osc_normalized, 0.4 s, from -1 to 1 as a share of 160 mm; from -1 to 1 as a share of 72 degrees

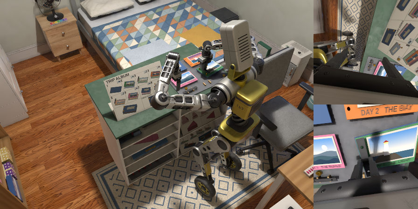R 451 -231 893, 0 0 -100, -8 -100 0, 19. L 340 229 1102, 0 0 -100, 98 -19 0, 102. Base. Camera -494 1079 2245, 51 -43 -75, -67 -74 -3

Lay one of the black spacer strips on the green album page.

[0.007, 0.045, -0.055, 0.000, 0.000, 0.000, 0.77, 0.000, 0.000, 0.000, 0.000, 0.000, 0.000, -0.85, 0.000, 0.000, 0.000]
